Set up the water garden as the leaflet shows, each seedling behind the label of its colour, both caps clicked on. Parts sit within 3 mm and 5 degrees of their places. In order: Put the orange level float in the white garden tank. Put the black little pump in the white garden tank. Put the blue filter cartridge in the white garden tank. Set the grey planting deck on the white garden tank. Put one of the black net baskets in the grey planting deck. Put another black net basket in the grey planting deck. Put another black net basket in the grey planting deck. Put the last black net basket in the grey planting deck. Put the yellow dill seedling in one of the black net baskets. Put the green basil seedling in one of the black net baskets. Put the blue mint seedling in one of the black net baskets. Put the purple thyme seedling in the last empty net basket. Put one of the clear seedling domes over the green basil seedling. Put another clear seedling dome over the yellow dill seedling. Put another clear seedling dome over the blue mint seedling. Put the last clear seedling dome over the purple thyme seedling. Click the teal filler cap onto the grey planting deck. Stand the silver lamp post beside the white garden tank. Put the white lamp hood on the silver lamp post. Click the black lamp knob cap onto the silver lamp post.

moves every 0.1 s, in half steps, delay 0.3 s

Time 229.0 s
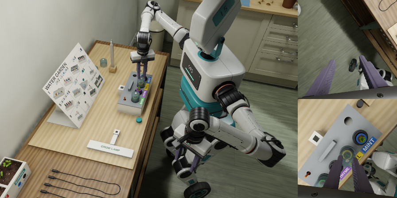C545 R507749544500600499596500529023e519679619 L550718382500600500427500568060e617684377

R500524500
R500528500
R500532500
R501530498
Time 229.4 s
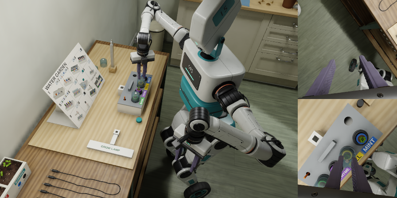C545 R507751545500600499596500529020e519679619 L550718382500600500427500568060e617684376

hold
hold
hold
R502496499
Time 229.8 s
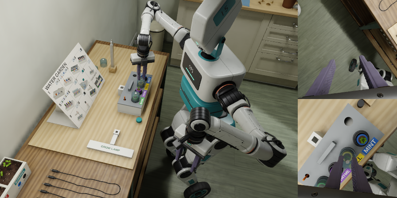C545 R507753545499600500596501529020e518679619 L550718382499600500427500568060e617684377

R497470503497500497540
R471452527494504498540
R450448554494508498540
R435450570492510498540
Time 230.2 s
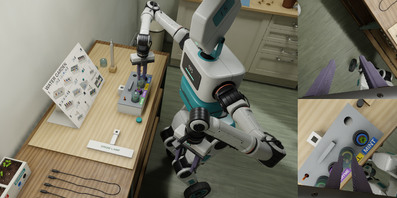C545 R507752545500600500596500529020e518679618 L550718382500600500427500568060e617684376

R428448574492512498540
R427446576492512498530e530508526
R426444578494512500500e521500515
R426444578494512500500e512498508
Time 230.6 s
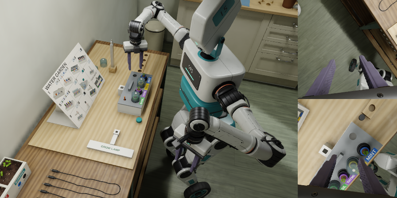C545 R495740557502600494597499523065e526683626 L550718382500600500427500568060e617684376

R424446578494512498500
R424446578494512500500
R424448578494512500500
R422454579494512500500
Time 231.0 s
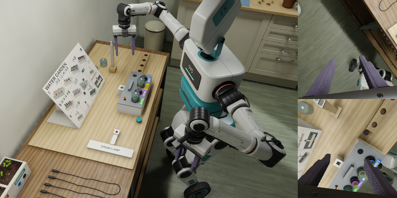C545 R479728574503599487599499514084e531684631 L550718382500600500427500568060e617684376

R419468580494514500500
R423494575493512502500
R432524567495510503500
R444562554498510501500e477510485
